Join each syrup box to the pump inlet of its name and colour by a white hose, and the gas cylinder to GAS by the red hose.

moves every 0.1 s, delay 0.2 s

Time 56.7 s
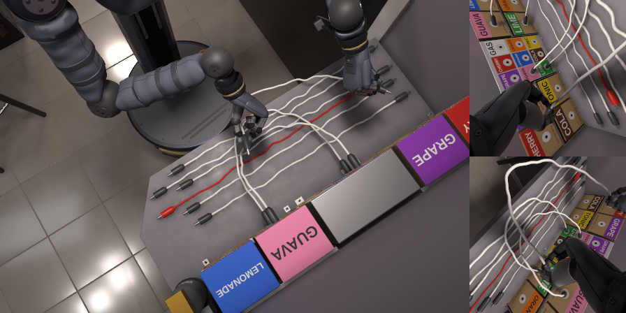C578 R509744312492559420588541522004t513533624i516559625m506545563r490543556l478542551e422731333 L587735342580559486540466585004t513467624i516441625m507455562r490457556l478458551e553711444

R534517486502484506500 L504524485506515499500
R535520477501487505500 L504525484506516499500t506478492i501522490
R531523468501492503500 L506528481506516499500t506476491i505524490
R527523463 L508531479506515499500t505475490i503525489
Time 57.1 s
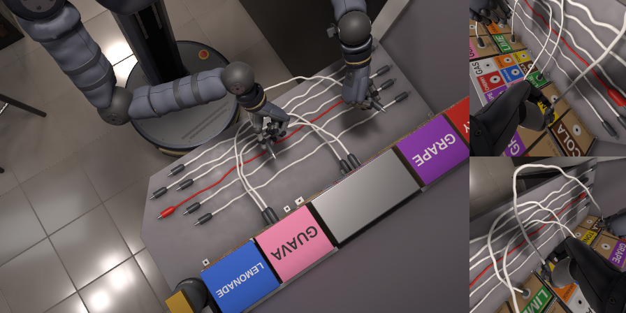C578 R525751308505561421576549543004t513533624i516559625m506545563r490543556l478542551e431726326 L589746335576559473558458570004t513467624i516441626m507455562r490457556l478458551e556709440

R523522463 L509531478505513499500t506475490i500525488
R519519467 L509529480504510499500
R515515474500499499500 L508523483503507499500
R512511480 L506517488502505500500
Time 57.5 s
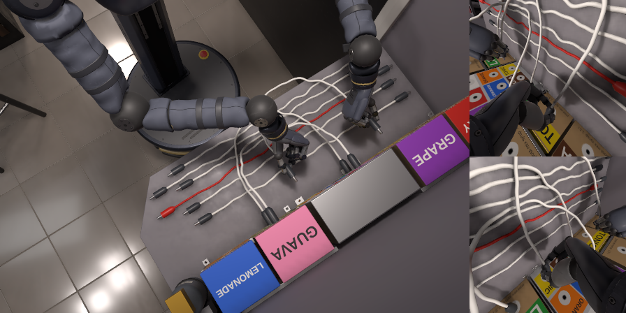C578 R537761293507562422573550546004t513533624i516559625m506545563r490543556l478542551e440720322 L592759326570561463570452553004t514467624i516441626m507455562r490457556l478458551e556708428

R506506489 L503509494501503500500
Lt503481493i503518493
Rt504523492i504478491 Lt503488496i502511496
Rt503515495i503485495m500500499 Lt502488496
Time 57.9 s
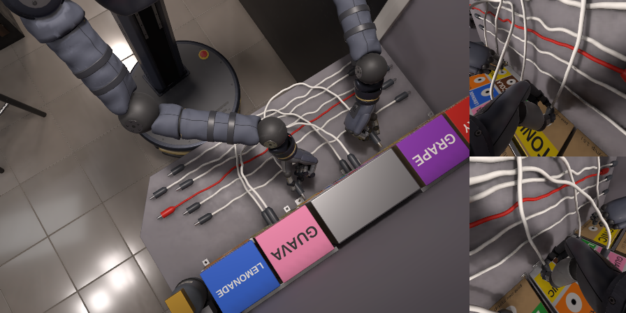C578 R541765286509561422573550547004t513533624i516559625m506545563r490543556l478542551e443718321 L595766321568562460573450547004t515467624i516441625m507455562r490457556l478458551e556708422

Rt503512496i502488496 Li502512496
hold
R500501498 L500502498
R500502497t502513497m500500501 L500503496
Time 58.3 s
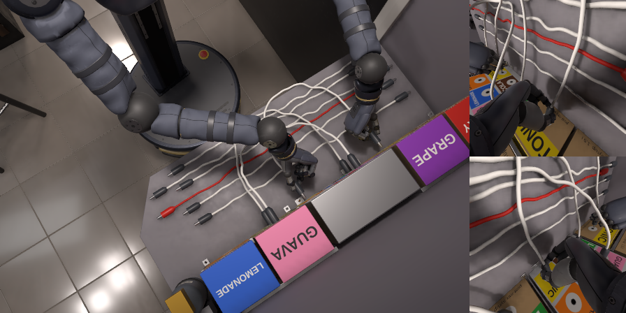C578 R541765286509561422573550547005t514533624i516560626m506545562r490543556l478542551e443718321 L594765321568562460573450547005t515467624i516440626m507455562r490457556l478458551e556708422

R501501497 L501502495
R502500497 L502500496
R502500497 L502499497
R502500497 L502498497
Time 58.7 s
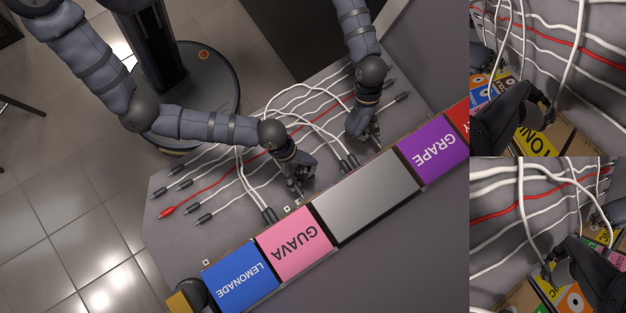C578 R541766285509561422573550547005t514533625i516560626m506545563r490543556l478542551e444717321 L595766320568562460573450547005t515467624i516440626m507455562r490457556l478458551e555708420

hold
R501499499 Lt500488497
hold
Rt501513496
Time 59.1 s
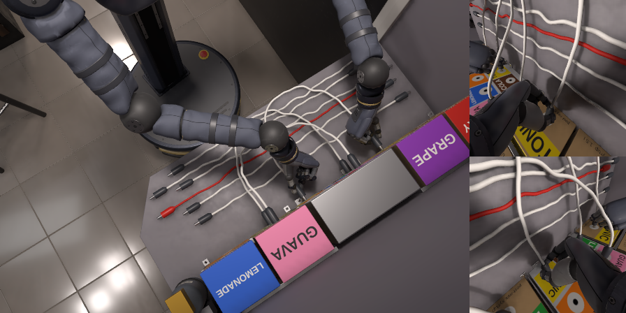C578 R542766284509562422573550547005t514533625i516560626m506545563r490543556l478542551e445717321 L595766319568562460573450547005t515467624i516440626m507455562r490457556l478458551e555708419

R500500499t501516495i503485495
Rt500513496i502487496
R501499499t501515495i502485495 L501499498
R502499498t500513496i501487496 L502499497
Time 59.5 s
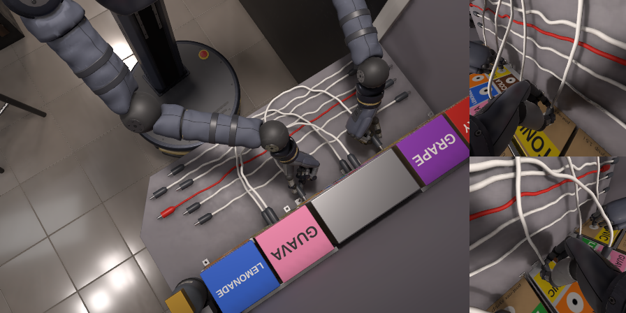C578 R542766284509561422573550547004t514533625i517560626m506545563r490543556l478542551e445717321 L596766319568562460573450547005t514468625i516440626m507455562r490457556l478458551e555708419

R503499496t501515495i502485494 L502499496t500486496i502514495
R503500494t501517494i503482493 L503499495t501484495i503517494
R503500493t501520493i503480492 L504499494t501481494i503519493
R503500492t501523491i503478491 L504499493t501479492i503521491
